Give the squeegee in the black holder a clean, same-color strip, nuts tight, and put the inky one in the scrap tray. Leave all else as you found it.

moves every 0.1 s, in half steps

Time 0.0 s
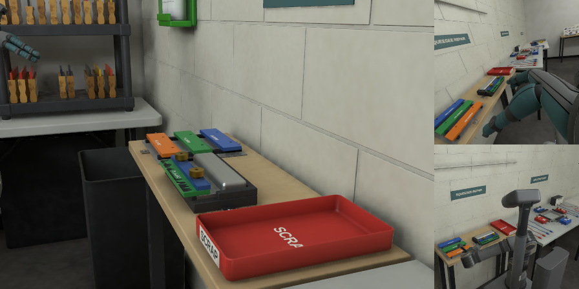C515 R390521528582552523532491406081t513490603i518589604m503590605e332482467

R503500499
R503494499
R503482499e500482500
R503466499e500466500
R503460499e500456500
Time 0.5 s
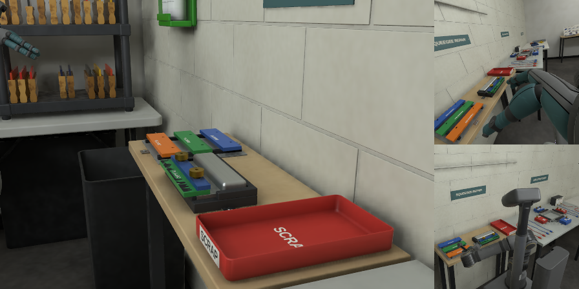C515 R390520528582552523532491406081t513490603i518589604m503590605e332480467

R503466497e500462500
hold
hold
hold
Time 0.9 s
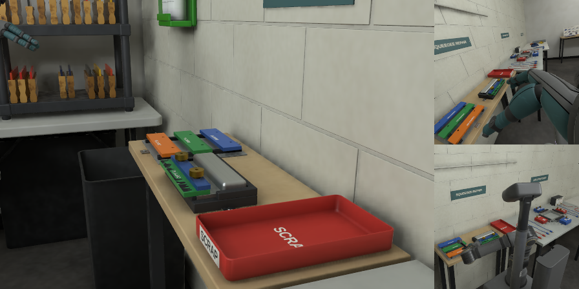C515 R390515528582552523532491406081t513490603i518589604m503590605e332475467

hold
B501498500
B504489500
B509475500
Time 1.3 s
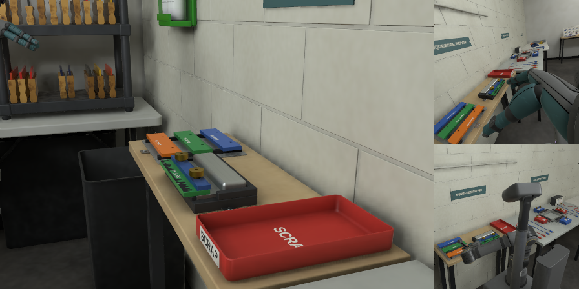C515 R390515527582552523532491406081t513490603i518589604m503590605e333475465

B515462499
R507498494 B519452499
B520448499
B520448500
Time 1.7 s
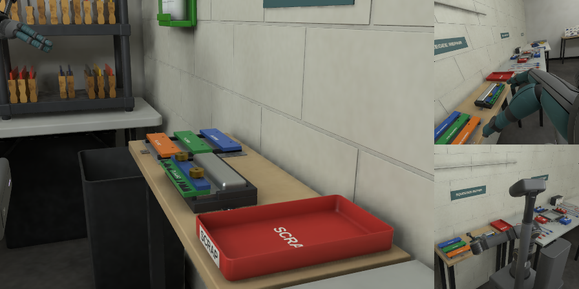C515 R405514511582552522532491406081t513490603i518589604m503590605e347475450

B518453500
B515461500
B510474499
B504488500
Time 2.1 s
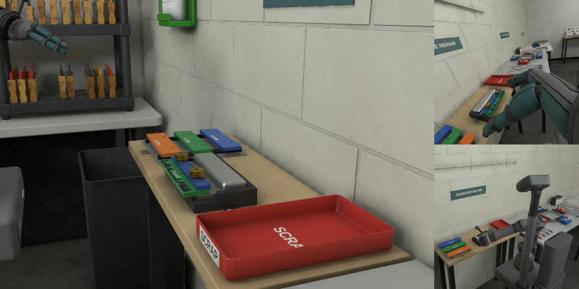C515 R418514497582553523531491405081t513490603i518589604m503590605e359475436

hold
hold
hold
hold
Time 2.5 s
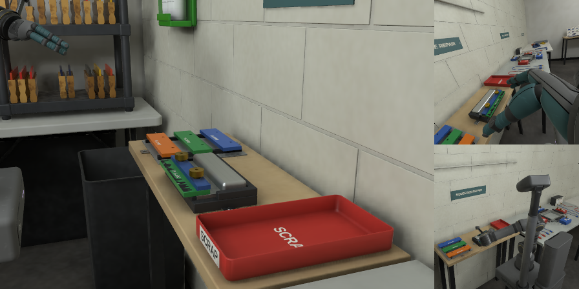C515 R417514497582552522532491406081t513490603i518589604m503590605e359475436

hold
hold
hold
hold
Ri501500500m501500500
Ri502500500
Rm502500500
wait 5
R506498500503500499500
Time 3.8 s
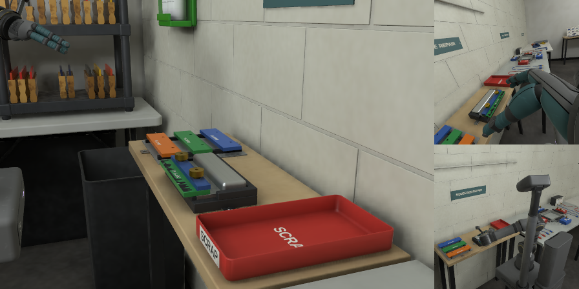C515 R417514497582552522532491406081t513490603i520589604m505590605e359475436

R514494508507496494500
R526486517513492488500
R540476529521486480500e505498498
R554466543529478475500e508496497
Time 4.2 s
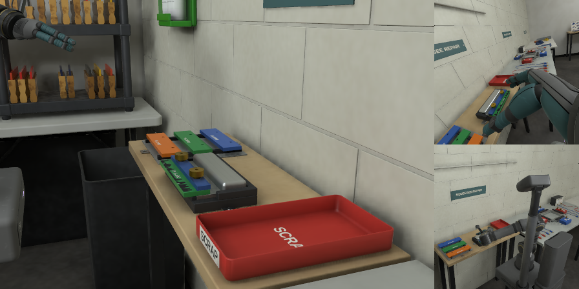C515 R420512500584546528534495406081t513490603i520589604m505590605e359475436

R563456558536470469500e510496497
R569446569544462466500e508498497
R569438580547454463500e508498497
R563436590548444466500e509498495
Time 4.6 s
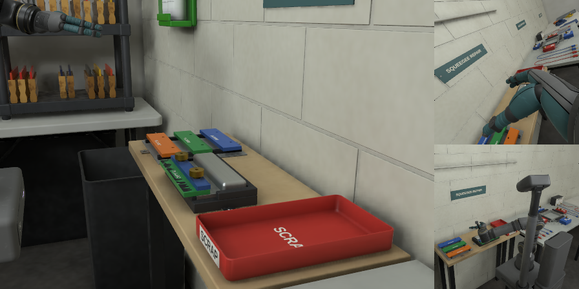C515 R429505509584526548549506413081t513490603i520589604m506590605e361474435

R554438597547434469500e509496495
R541450603543424479500e509496493
R526470601534418490500e511496494
R511498595522414504500
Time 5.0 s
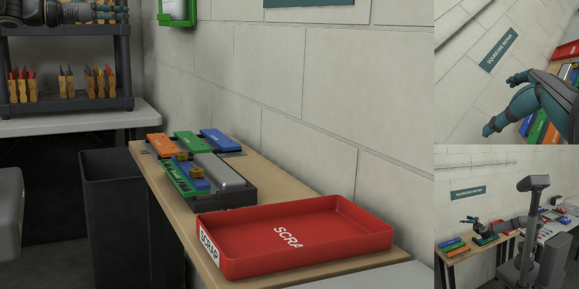C515 R437494529557495582581516444081t513490603i520589604m506590605e363474435

R499532584507414520500
R491570561490418535500e516496493
R493600534476430549500e519496495
R504622501463448559500e527494498
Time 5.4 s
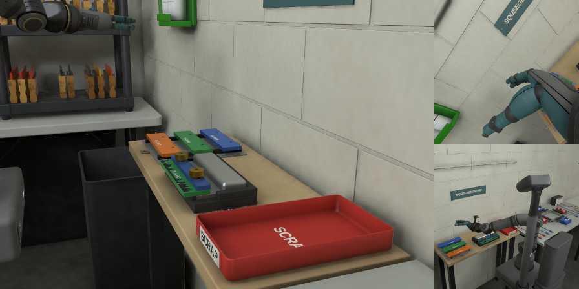C515 R435499541520497598594527481081t513490603i520589604m506590605e366473434

R524628473458468563500e539492500
R548626446453488563500e548492504
R568624422448508559500e553492506
R583622395442524552500e555494509
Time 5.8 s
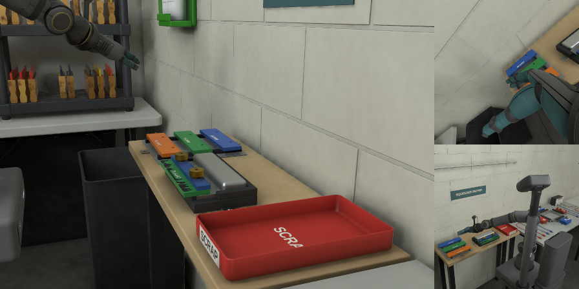C515 R440523535498526597580558486081t513490603i520589604m506590605e373472434

R595616370439538544500e555496509
R602606349436548535500e555498509
R603592335436556524500e553500508
R602574326438562514500
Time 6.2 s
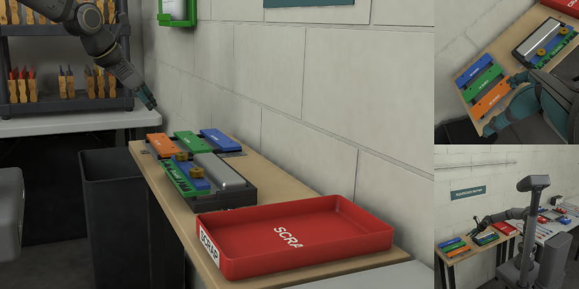C515 R456542513510558581559562448081t513490603i520589604m506590605e382471436

R597554323440564504500
R591534327444562495500
R582516339449558488500
R571504356455552484500
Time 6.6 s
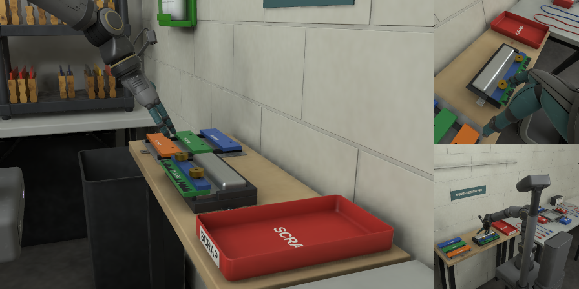C515 R471551484533579551534541415081t513490603i520589604m506590605e389472437

R561494376462544482500
R549488399468536483500
R537486420474528483500
R527488444482520486500
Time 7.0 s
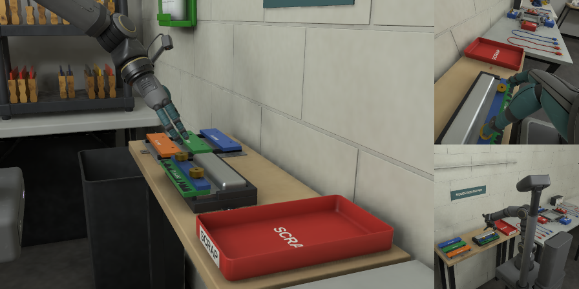C515 R481550465550583526517520404081t513490603i520589604m506590605e393472437

R516492465489512491500
hold
hold
hold
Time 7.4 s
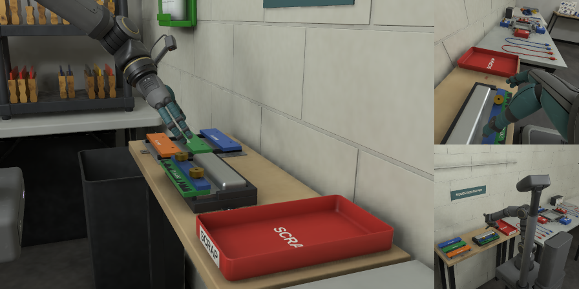C515 R483549460554582519512515402081t513490603i520589604m506590605e395472437

hold
R505504498499512513500t500504501i500493501m500496500
R509508493498524527500t500509501i500487501m500490500e547514517
R517518490497544551500t500511501i500486501m500488500
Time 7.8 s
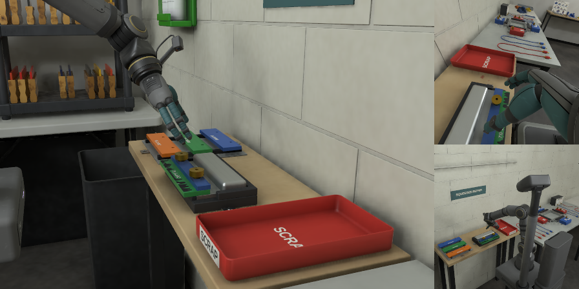C515 R483549459548586514503515401073t513496604i520579606m505583605e398473438

R523526486497560568500t500513500i500489500m500488500
R529536481498574581500t500511500i500489500m500488500
R530542478501586584500t500511500i500491500m500488500
R527542476504594564500t500506500i500496500m500495500
